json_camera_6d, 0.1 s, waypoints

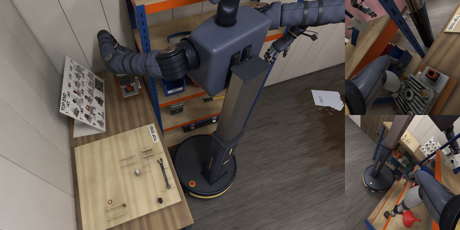R 602 -323 1260, 3 56 83, -88 41 -24, 96, tips 15 -12 123, 21 106 124, 4 106 125, -13 107 122, -28 104 102. L -273 -303 1352, 3 55 83, -99 -10 10, 27, tips 15 -25 125, 24 -67 126, 6 -67 125, -10 -41 59, -22 -40 52. Base. Camera 1135, -4 -55 -83
{"right": {"position": [0.602, -0.323, 1.260], "rotation": [0.474, 0.723, -0.503, -0.880, 0.411, -0.239], "gripper": 0.096, "thumb": [0.015, -0.012, 0.123], "index": [0.021, 0.106, 0.124], "middle": [0.004, 0.106, 0.125], "ring": [-0.013, 0.107, 0.122], "little": [-0.028, 0.104, 0.102]}, "left": {"position": [-0.273, -0.303, 1.352], "rotation": [-0.140, 0.828, -0.543, -0.990, -0.103, 0.099], "gripper": 0.027, "thumb": [0.015, -0.025, 0.125], "index": [0.024, -0.067, 0.126], "middle": [0.006, -0.067, 0.125], "ring": [-0.010, -0.041, 0.059], "little": [-0.022, -0.040, 0.052]}, "base": [0.000, 0.000, 0.000]}

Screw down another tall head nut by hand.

{"right": {"position": [0.602, -0.321, 1.259], "rotation": [0.478, 0.721, -0.501, -0.878, 0.414, -0.241], "gripper": 0.096, "thumb": [0.015, -0.012, 0.123], "index": [0.021, 0.106, 0.124], "middle": [0.004, 0.106, 0.125], "ring": [-0.013, 0.107, 0.122], "little": [-0.028, 0.104, 0.102]}, "left": {"position": [-0.274, -0.302, 1.351], "rotation": [0.110, 0.831, -0.546, -0.993, 0.109, -0.033], "gripper": 0.031, "thumb": [0.015, -0.023, 0.125], "index": [0.024, -0.070, 0.126], "middle": [0.006, -0.069, 0.125], "ring": [-0.010, -0.041, 0.062], "little": [-0.022, -0.040, 0.056]}, "base": [0.000, 0.000, 0.000]}
